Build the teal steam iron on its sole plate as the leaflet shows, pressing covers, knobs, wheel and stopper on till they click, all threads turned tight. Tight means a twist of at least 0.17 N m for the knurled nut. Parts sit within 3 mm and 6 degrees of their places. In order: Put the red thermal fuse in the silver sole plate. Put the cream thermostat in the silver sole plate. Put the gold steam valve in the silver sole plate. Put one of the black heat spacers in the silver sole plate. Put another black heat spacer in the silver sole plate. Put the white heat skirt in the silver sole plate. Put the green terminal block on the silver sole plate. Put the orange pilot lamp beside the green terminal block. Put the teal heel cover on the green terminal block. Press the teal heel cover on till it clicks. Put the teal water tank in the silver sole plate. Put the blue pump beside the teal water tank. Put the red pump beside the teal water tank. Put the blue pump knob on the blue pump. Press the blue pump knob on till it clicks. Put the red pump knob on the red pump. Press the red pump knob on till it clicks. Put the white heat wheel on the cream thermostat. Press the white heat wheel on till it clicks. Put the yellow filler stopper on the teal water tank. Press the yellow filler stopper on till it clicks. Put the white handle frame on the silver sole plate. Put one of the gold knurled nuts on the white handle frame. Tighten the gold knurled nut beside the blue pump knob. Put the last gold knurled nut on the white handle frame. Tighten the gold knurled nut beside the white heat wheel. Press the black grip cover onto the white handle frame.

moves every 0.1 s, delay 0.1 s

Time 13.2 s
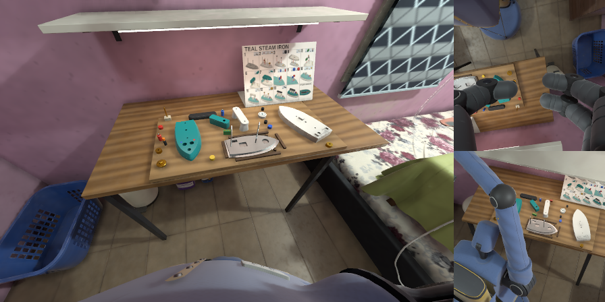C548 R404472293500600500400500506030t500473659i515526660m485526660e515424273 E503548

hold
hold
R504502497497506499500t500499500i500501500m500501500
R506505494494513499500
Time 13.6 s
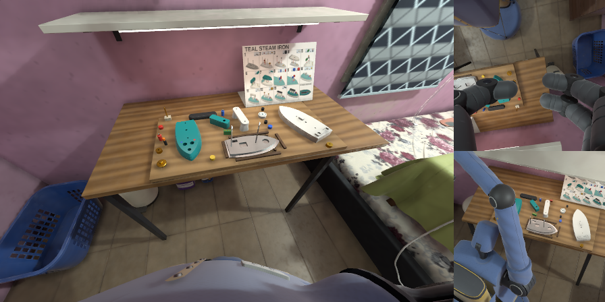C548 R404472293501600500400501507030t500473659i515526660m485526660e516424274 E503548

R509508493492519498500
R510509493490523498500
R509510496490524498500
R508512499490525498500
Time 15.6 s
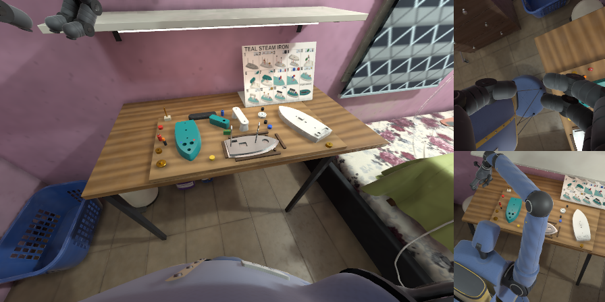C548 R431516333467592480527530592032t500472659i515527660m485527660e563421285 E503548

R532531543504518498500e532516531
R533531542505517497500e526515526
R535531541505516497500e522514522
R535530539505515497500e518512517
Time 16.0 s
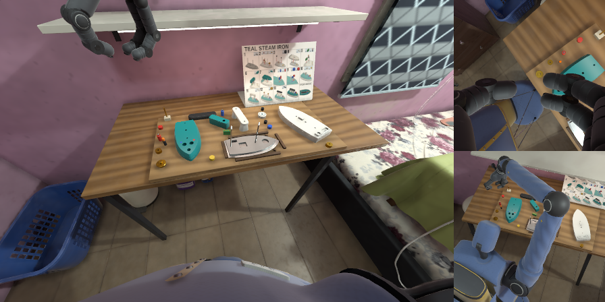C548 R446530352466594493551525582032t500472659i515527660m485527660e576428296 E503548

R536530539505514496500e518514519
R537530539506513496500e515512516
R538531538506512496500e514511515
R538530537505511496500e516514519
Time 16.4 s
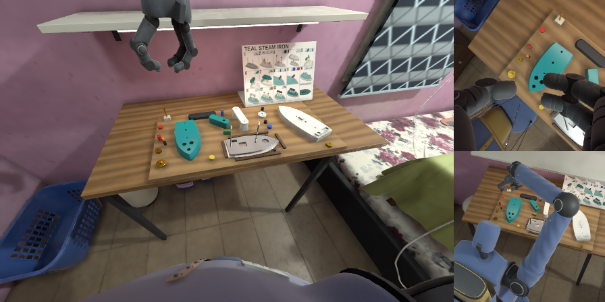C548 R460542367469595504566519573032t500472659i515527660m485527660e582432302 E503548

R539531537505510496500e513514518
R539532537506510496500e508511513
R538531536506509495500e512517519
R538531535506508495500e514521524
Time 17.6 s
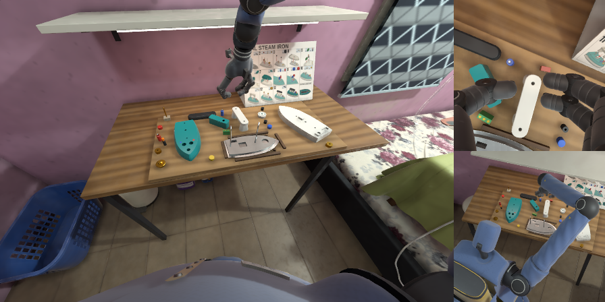C548 R511588416491595531586492550032t500472659i515527660m485527660e601463332 E503548

R509530525502501498500
R502523518502500499500
R498512509
hold
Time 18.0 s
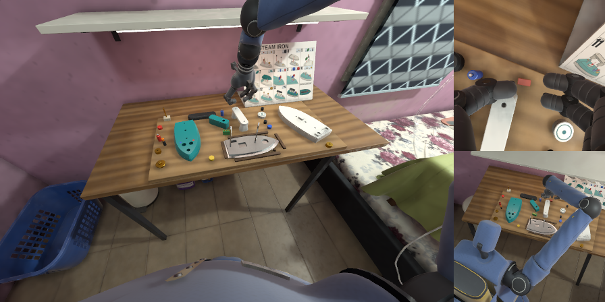C548 R515601425494594533587489549032t500472659i515527660m485527660e601472339 E503548

hold
hold
hold
hold
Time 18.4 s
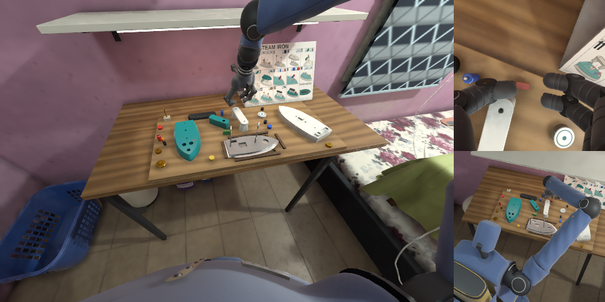C548 R515601426494594534587489549032t500472659i515527660m485527660e601472339 E503548

R498499500
R497499500
R498498500
hold
hold
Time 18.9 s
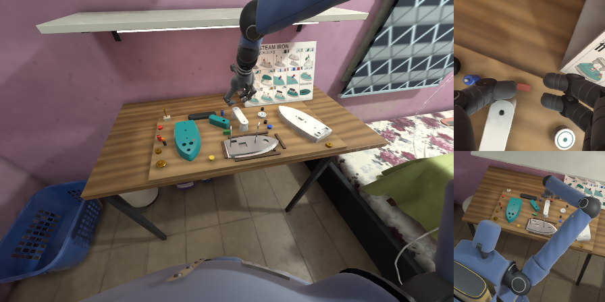C548 R515601426494594534587489549032t500472659i515527660m485527660e601472339 E503548

R499499499
R499498498500503501500
R498495496499511505500
R498492494497521509500
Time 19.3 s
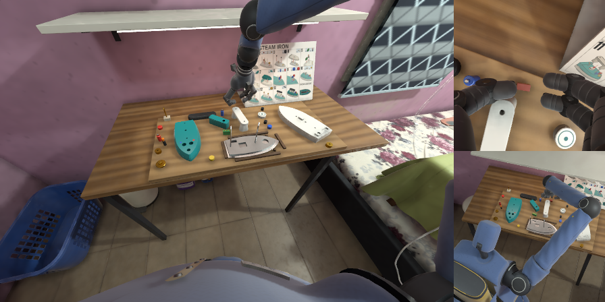C548 R515600426493594534590491543032t500472659i515527660m485527660e602472339 E503548

R498492492496529512500
R498496492496529513500
R498505494498520509500e511513504
R499510497499511505500e504510505
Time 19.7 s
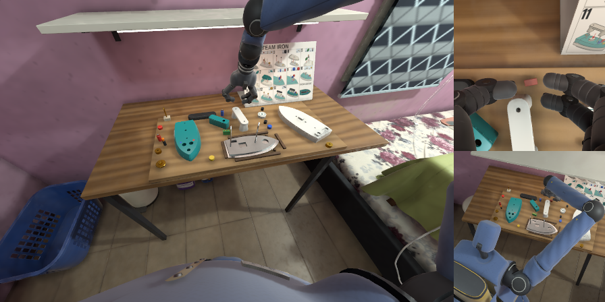C548 R514599423490594533599507509032t500472659i515527660m485527660e607476339 E503548

R498506498e501507504
hold
hold
hold
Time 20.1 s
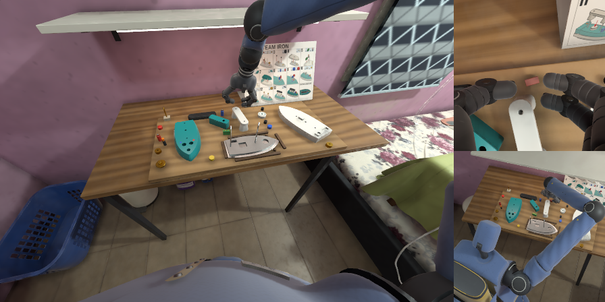C548 R514602423490594533599510503032t500472659i515527660m485527660e608478340 E503548

hold
R499507500496500499500
R499516500493499499500
R499521500494499499500
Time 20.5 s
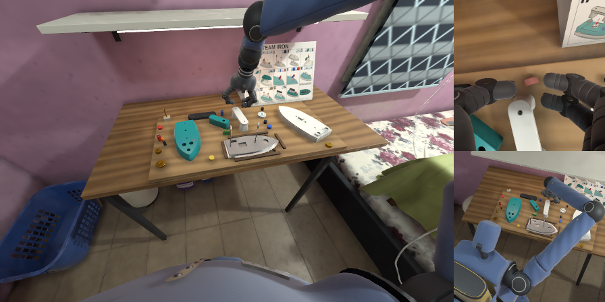C548 R514604423490595529600509503032t500472659i515527660m485527660e607478341 E503548

R500519500496499499500
R500516499498500499500
R500512499499500499500
R499506499
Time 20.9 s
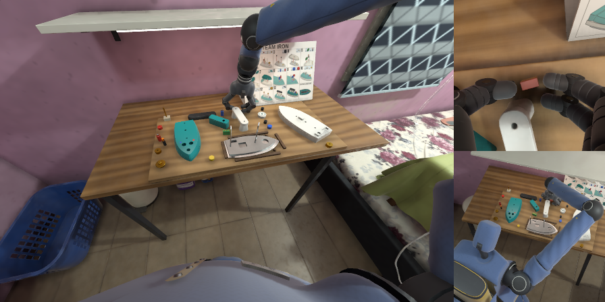C548 R514613423491597524600508503032t500472659i515527660m485527660e605484345 E503548

R499502499
R499500499
Rt500509500i500492500m500492501
Rt500502500i500499500m500500501
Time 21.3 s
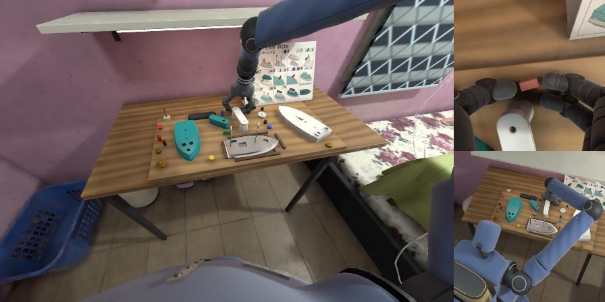C548 R514613423491597524600508504029t500474659i515525660m485525659e605484346 E503548

Rt500503499i500498499m500499500
Rt500503498i500497498m500498499
Rt500505498
hold
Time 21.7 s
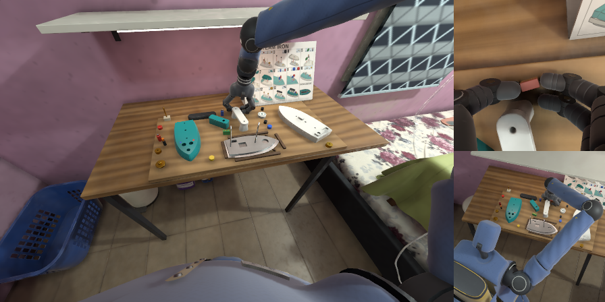C548 R514613423491597524600508503020t500479657i515521659m485521659e605484346 E503548

Ri500498500
Rm500499500
R499498499i500497500
R499496499m500498500
R499491500t500502499
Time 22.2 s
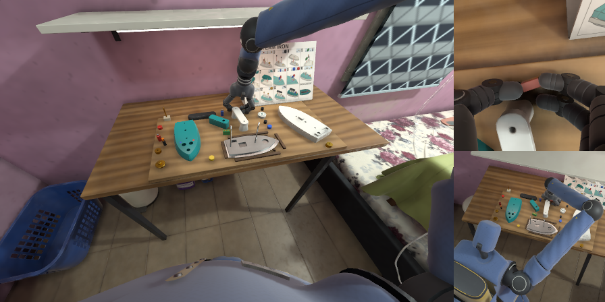C548 R514613423491597524600508503018t500480657i515521659m485520658e605484346 E503548

R499486500t500503499i500496499m500498500
R499487499
R499492498
R499497499t500504499i500495498m500499500
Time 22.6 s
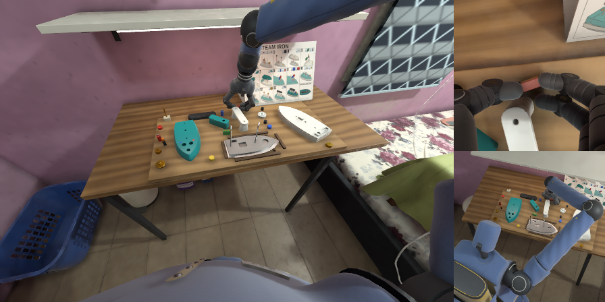C548 R514609423491597524600508503017t500480657i515521660m485518658e605482344 E503548

hold
Rm500499500
R499491499500501500500m500499500e499496498
R499479498500502501500e500491494
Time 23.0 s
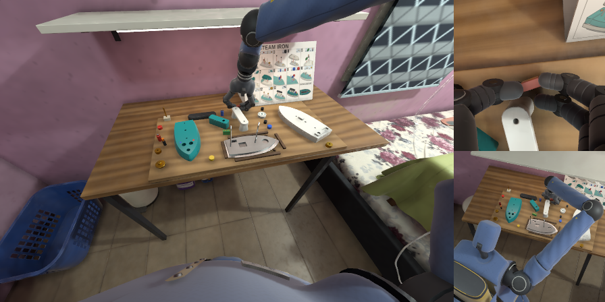C548 R514608423491597524600508503016t500480658i515521660m485517658e605481344 E503548

R498471492497512502500i500494498m500499500
R498471482493527505500
R496478476491538507500
R496489474490544507500e504506502
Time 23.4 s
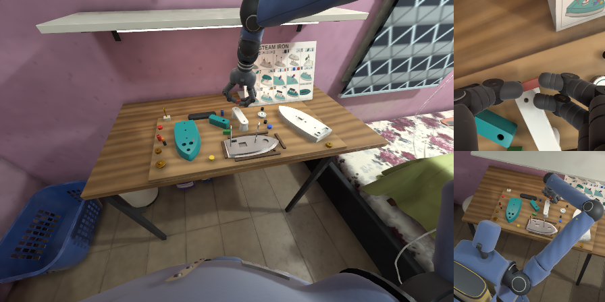C548 R514597417492598519594514469016t500480658i515521660m485516658e607478341 E503548

R496497473489546505500e501509505
R496500472489546504500e502511506
R496500472490546504500e503512507
R496499472490547503500e503512507
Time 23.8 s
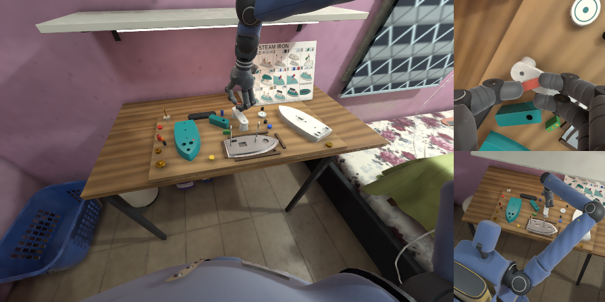C548 R512597405494599510552512415016t500480658i515521660m485516658e609481342 E503548

R496499472490546501500e501512507
R495500472490546500500e500512507
R495499473491547499500e500512507
R496499473491547498500e501511506
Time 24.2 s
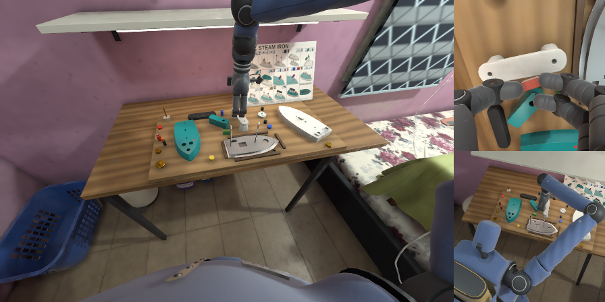C548 R511597394497600500486500401016t500480658i515521660m485516658e609486345 E503548

R496499472491546497500e500511506
R496500472491547496500e500512507
R496499473492546495500e499512507
R496499474493544494500e497505504
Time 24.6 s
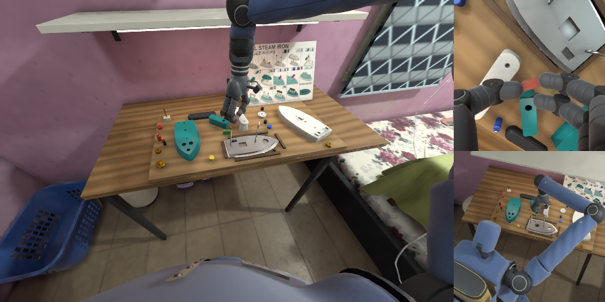C548 R510597383498600492433493427016t500480658i515521660m485516658e609489346 E503548

R496500474493543493500e494494499
R496499474493544492500e495496500
R496502474493543491500e496500502
R496512476494540491500e493494500
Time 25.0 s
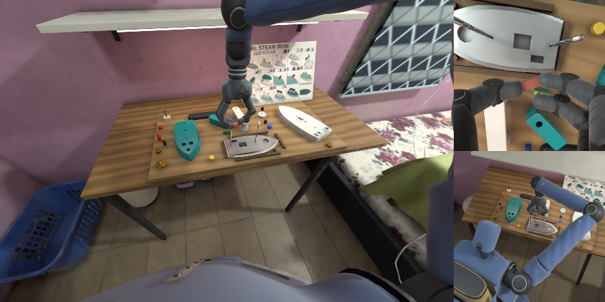C548 R509597372501599483402498482016t500480658i515521660m485516658e608488347 E503548

R497520481495532493500e491489498
R498520488497518496500e494499502
R499516495499507499500e499508505
R499508499
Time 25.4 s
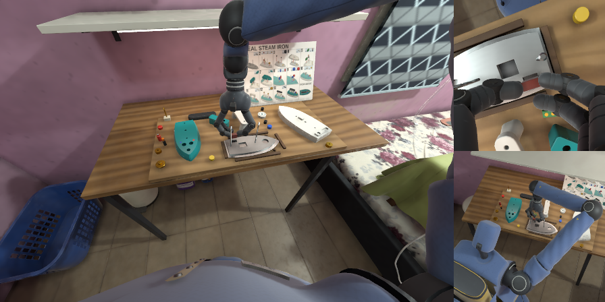C548 R508606366502597477402507521016t500480658i515521660m485516658e604486347 E503548

hold
R499498499500500500500
hold
R499501499
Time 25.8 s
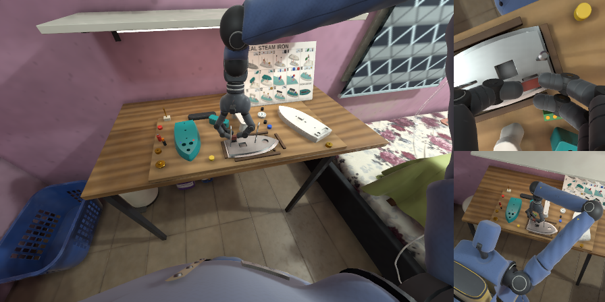C548 R508606366502597477402507521016t500480658i515521660m485516658e605487347 E503548

R500505499498500499500
R501509499497500498500
R500510500
R499508499
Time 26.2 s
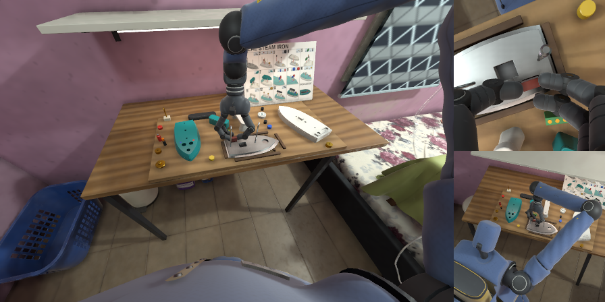C548 R508610366503597474403509521016t500480658i515521660m485516658e603489349 E503548

hold
hold
R500493499
R499486499
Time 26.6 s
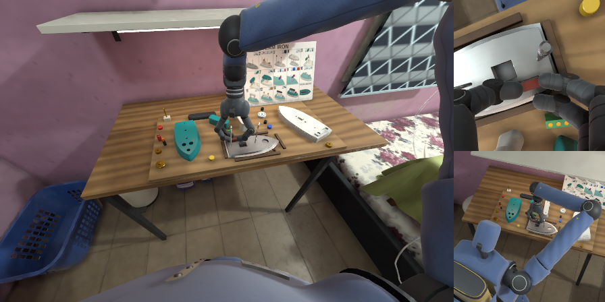C548 R508610365503597474403509521015t500480658i515520660m485516658e603489349 E503548

R499488499
hold
hold
hold
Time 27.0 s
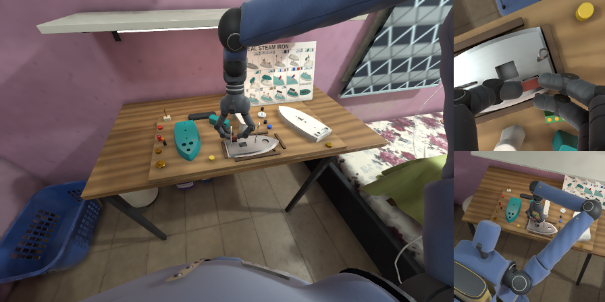C548 R508607366503597474403509521015t500480658i515520660m485516658e603488349 E503548

R499501499496500498500e488490499
R499502499493500496500e475484500
R499502500492500495500
R500502500493501495500
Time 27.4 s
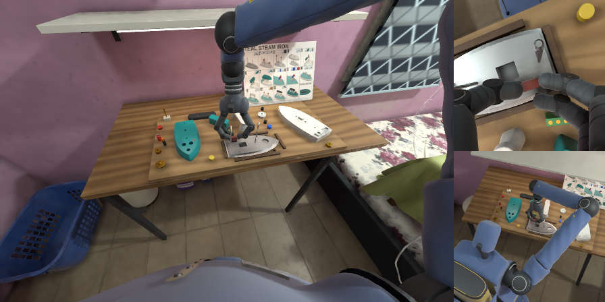C548 R509608365508594467403515520015t500480658i515520660m485516658e595483349 E503548

hold
R499500499499500499500
hold
hold
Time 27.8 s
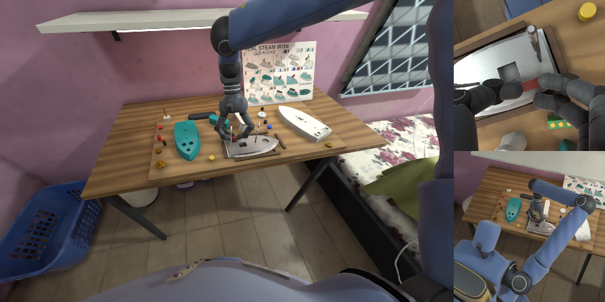C548 R509608365509593463404518520015t500480658i515520660m485516658e593484350 E503548

R499500499499500500500
R499501498
hold
hold
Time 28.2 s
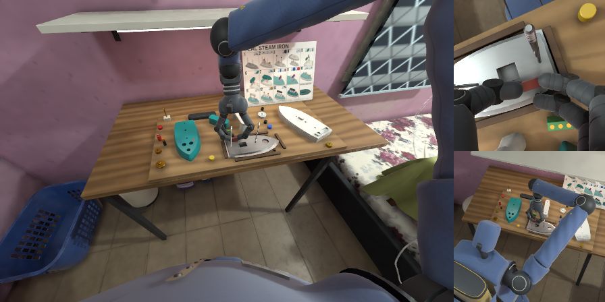C548 R509609365509592462404518520015t500480658i515520660m485516658e593485350 E503548

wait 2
Rt500503499i500495498
Rt500501499i500498499
Rt500499500i500501500m500501500
Rt500498500i500502500m500502500
Rt500496500i500504500m500504500
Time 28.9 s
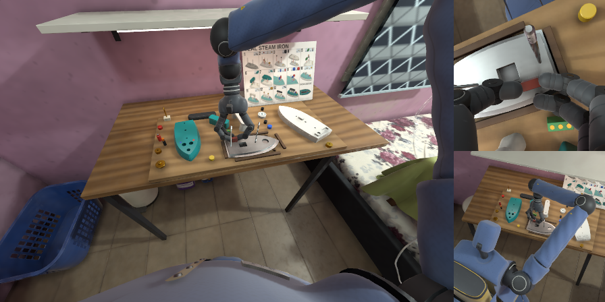C548 R509609365509592462404518520018t500479658i515522660m485517658e593485350 E503548

Rm500504500
Rt500497500i500502500m500504501
Rt500498500m500504501
Rm500503501
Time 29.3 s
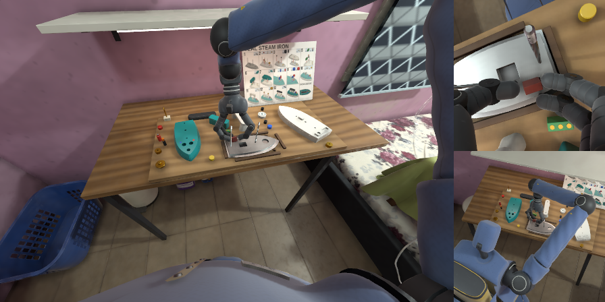C548 R509609365509592462404518520025t500476658i515524660m485521659e593485350 E503548

Rm500502501
hold
Rm500502501
hold
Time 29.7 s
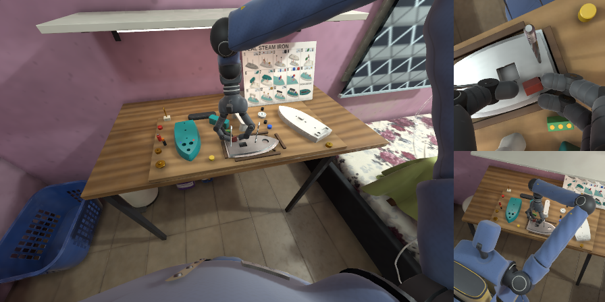C548 R509609365509592462404518520026t500475658i515524660m485523659e593485350 E503548

hold
hold
R500500499m500501501
hold
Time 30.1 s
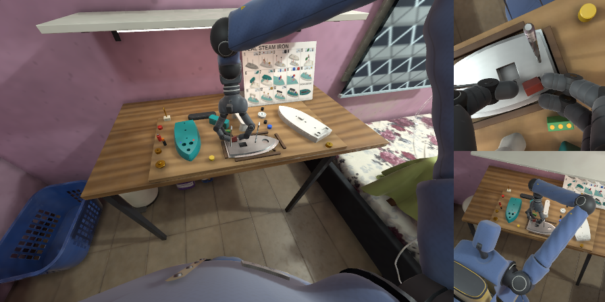C548 R509609365509592462404518520027t500475658i515524660m485524659e593485350 E503548

hold
hold
Rm500501502
R499500499499498500500e493498501
R499500500498494499500
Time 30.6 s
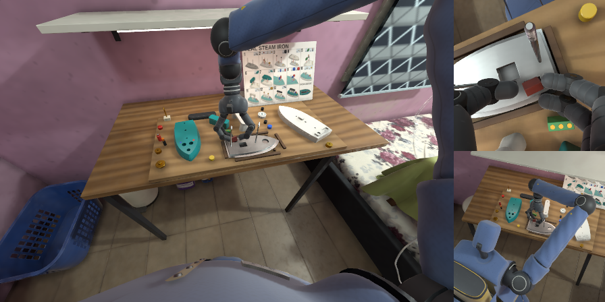C548 R509609365509592462404518520027t500475658i515524660m485524660e592484350 E503548

R498500501497491499500
R497500501496488499500
R498500501496488499500m500503502
R497500501497489499500e470489499
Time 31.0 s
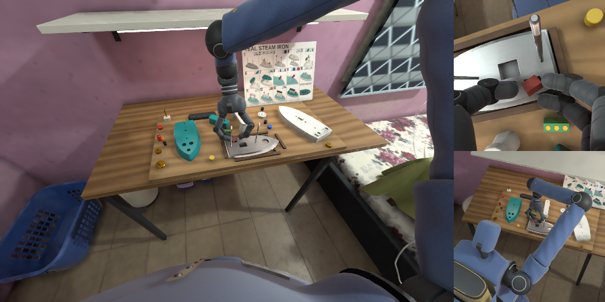C548 R509609366515590460402519505026t500475658i515524660m485522660e583481351 E503548

R498500500498492499500
R498499500499496499500e484493498
Rm500501500
hold
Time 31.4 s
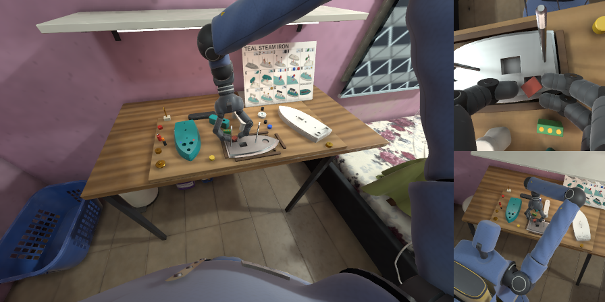C548 R509609366520589459402520495027t500475658i515524660m485524661e576477350 E503548

hold
R498496499502496502500t500497500i500503500m500504499
R497494500503491504500
R496495500506484507500i500502500m500504499
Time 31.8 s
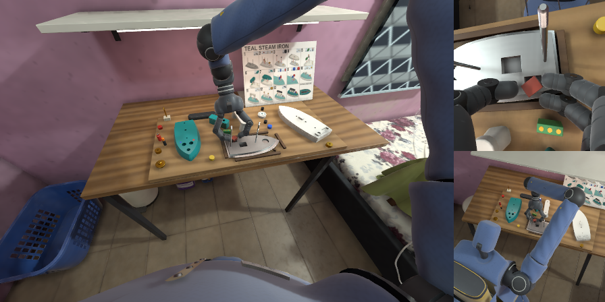C548 R509609366520589460402519493029t500474658i515525660m485525661e577477349 E503548

R496499501508478509500m500501500
R496501501508478508500m500499500
R496503501506482506500e503492494
R497505500503489504500
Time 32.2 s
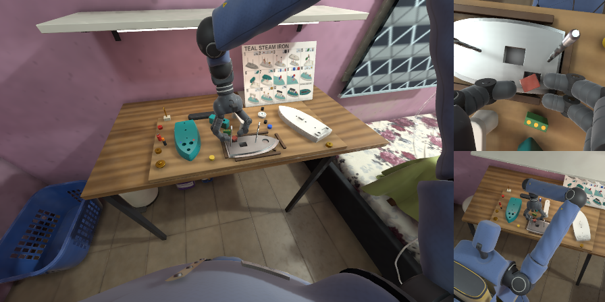C548 R507609368519595476407509465034t500472658i515527660m485528660e579471346 E503548

R499505500
hold
hold
hold
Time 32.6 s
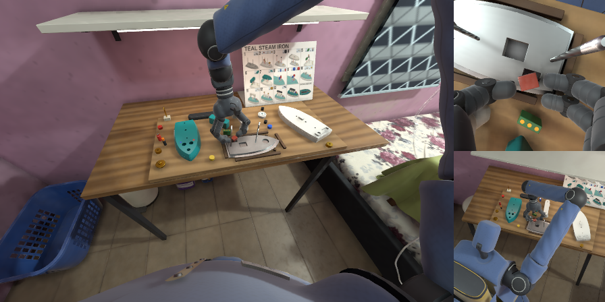C548 R507610368518596478409508459033t500471658i515526659m485527660e580472346 E503548

R499500498
Ri500501501
hold
hold
Ri500502502
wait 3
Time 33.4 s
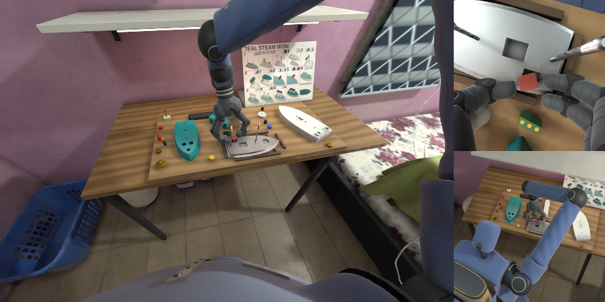C548 R507610368518596478409507459033t500471658i515526659m485527660e580472346 E503548

hold
Ri500503502
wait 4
Ri500503503
Rt500503500i500499502m500497500
Rt500511500i500490501m500489500
Rt500501500i500499500m500499500
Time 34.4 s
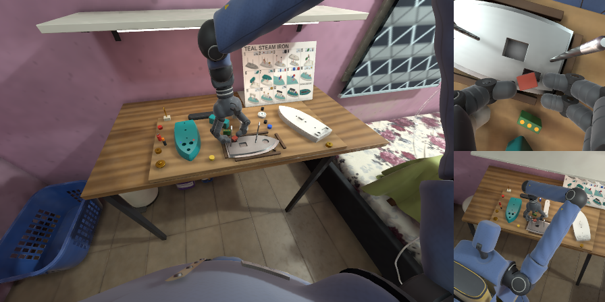C548 R507610368518596478409507459030t500473658i515526660m485526660e580472346 E503548

R500500499501500499500t500502499i500498499m500498499
R500500499t500503498i500497498m500498498
hold
hold
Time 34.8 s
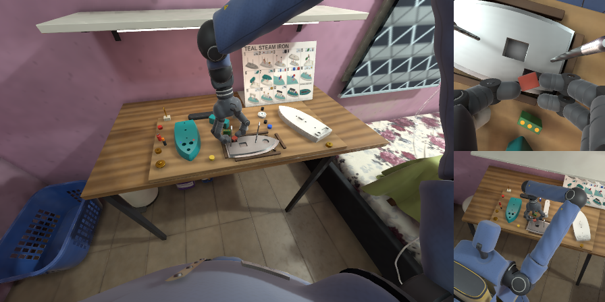C548 R507611368518596479409508459019t500479657i515520659m485520658e580472346 E503548

Ri500498500m500499500
Rt500501500i500499501m500500501
R499497499
R499495499
R499490499t500501500i500498499
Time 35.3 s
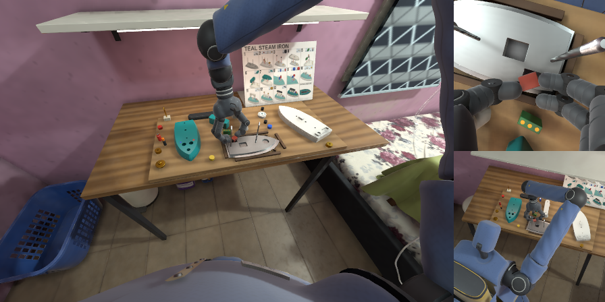C548 R507610368518596479409508459019t500479658i515521660m485520659e580471345 E503548

R499486499
R499489500
R499495500
Ri500498500
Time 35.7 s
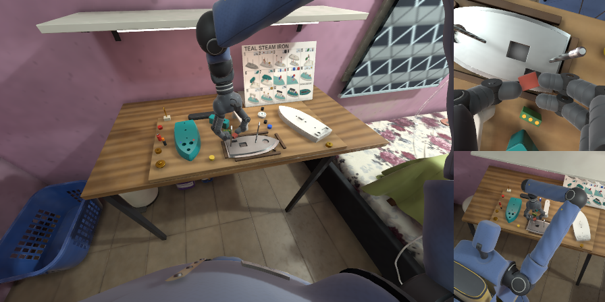C548 R507606368518596479409508459019t500479658i515520659m485520659e580469344 E503548

hold
R499497498
R499486498m500499500
R499471499e501484488
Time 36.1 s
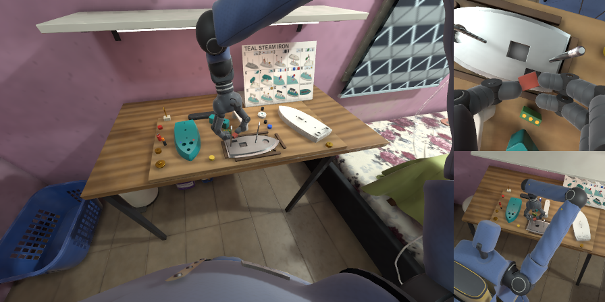C548 R507604368518596479409508459019t500479658i515520660m485520659e580468343 E503548

R498454499e502474480
R497444498500499501500e504470474
R493449493500496507500t500502499i500497499e518478476
R489462488500492513500m500499500
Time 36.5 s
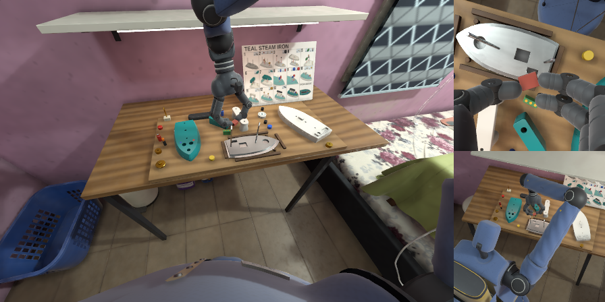C548 R506584367515597480410504457018t500479658i515520660m485519659e584457333 E503548

R487479485501490516500t500503499
R485493484502489518500i500496499
R483499483502489519500t500504498i500496498m500499499
R483500482503489519500m500498499
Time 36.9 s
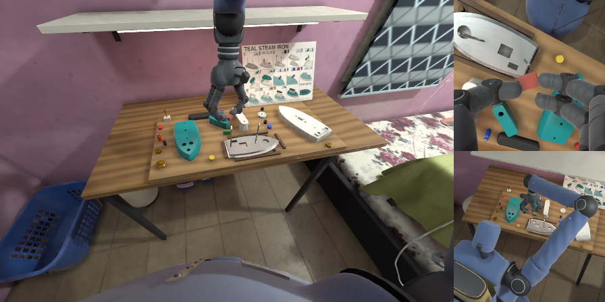C548 R499579361493598483419485443017t500479658i515520660m485518659e603461330 E503548

R484499482504489519500e547525497
R484500482505489519500t500504498i500495498e545526496
R483499482505489519500m500499500e544529497
R483500482506489519500e542532498
